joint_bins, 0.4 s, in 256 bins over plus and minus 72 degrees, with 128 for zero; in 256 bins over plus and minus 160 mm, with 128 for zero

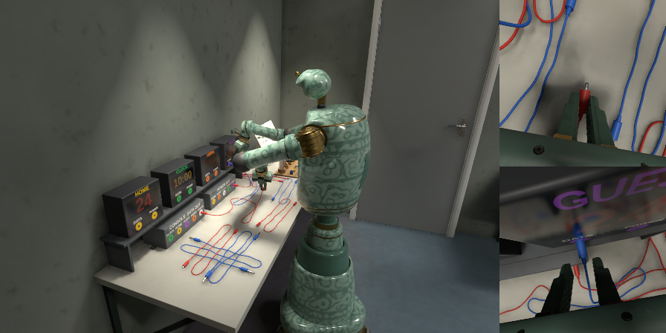R joints 64 28 -54 97 81 -116 89, 578 -160 209, 42 0 -91, 0 -100 0, 26. L joints 75 4 -105 89 81 -63 28, 383 -118 55, 6 -37 -93, -99 -14 0, 11. Torso joints 352. Base. Camera -156 1330 753, 37 -86 -34, -92 -39 -2

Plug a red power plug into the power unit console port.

128 128 128 128 128 128 128 61 139 136 130 139 125 116 178 0 128 128 128 128
